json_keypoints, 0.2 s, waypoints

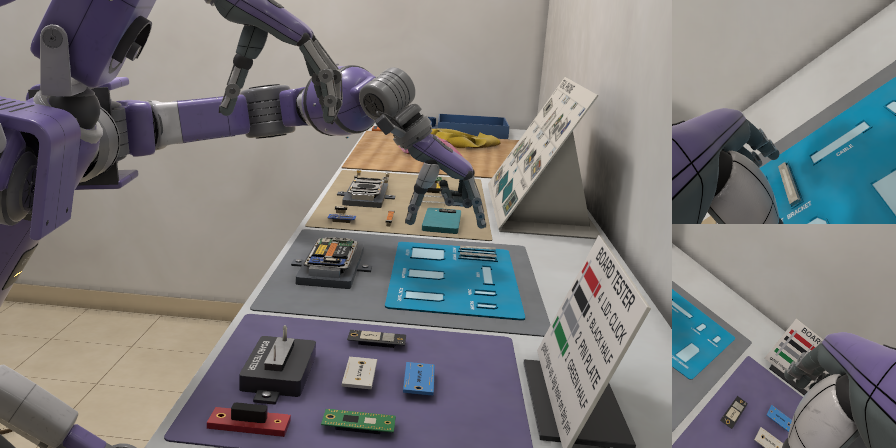R 442 -199 282, 0 0 -100, 100 0 0, 96, tips 15 -12 123, 21 106 124, 4 106 125, -13 107 122. L 675 164 70, 2 0 -100, -100 7 -2, 69, tips 15 10 124, 15 -104 124, 6 -44 74, -10 -40 66. Base. Camera 554 -1121 396, -4 97 -26, 100 6 4
{"right": {"points": [441.9, -199.0, 401.9, 384.0, -198.9, 281.9, 500.0, -199.0, 282.0], "thumb": [14.9, -12.0, 123.1], "index": [21.1, 105.6, 124.2], "middle": [3.9, 106.3, 125.3], "ring": [-12.6, 106.7, 121.6]}, "left": {"points": [673.0, 163.5, 190.4, 630.6, 166.6, 69.7, 719.2, 160.5, 71.2], "thumb": [15.1, 9.8, 123.5], "index": [14.9, -104.3, 123.9], "middle": [6.2, -43.9, 73.7], "ring": [-9.9, -40.5, 65.6]}, "base": [0.0, 0.0, 0.000]}

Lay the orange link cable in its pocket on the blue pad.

{"left": {"points": [668.0, 162.1, 189.4, 633.9, 165.0, 68.8, 706.0, 159.4, 70.0], "thumb": [15.1, -3.7, 123.9], "index": [14.9, -89.5, 123.7], "middle": [6.3, -43.9, 73.8], "ring": [-9.9, -40.6, 64.9]}, "base": [0.6, -0.1, 0.000]}
